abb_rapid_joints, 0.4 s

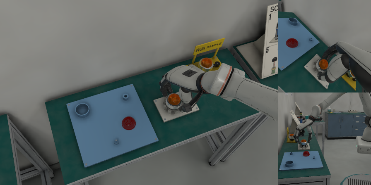R joints -15 20 110 32 21 -56, 642 219 50, 0 -1 -100, 84 55 0, 64, tips 22 23 176, 34 109 178, 9 109 178, -14 57 94, -30 55 85. Torso joints 396. Camera 147 393 880, 53 -4 -84, -2 -100 4
MoveAbsJ [-14.9,20.2,109.9,32.1,20.8,-56.2], vmax, fine, tool0;
g_MoveTo 64.1;
Set_thumb [21.6,23.4,176.5];
Set_index [33.8,108.5,177.6];
Set_middle [9.1,108.9,177.9];
Set_ring [-14.0,56.9,93.9];
Set_little [-30.1,55.4,84.8];
Set_torso [396.1];

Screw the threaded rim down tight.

MoveAbsJ [-9.7,26.4,100.5,37.4,44.7,-98.1], vmax, fine, tool0;
g_MoveTo 63.7;
Set_thumb [21.7,23.3,176.5];
Set_index [33.8,108.4,177.6];
Set_middle [9.1,108.3,178.0];
Set_ring [-14.0,57.0,94.1];
Set_little [-30.4,55.5,85.0];
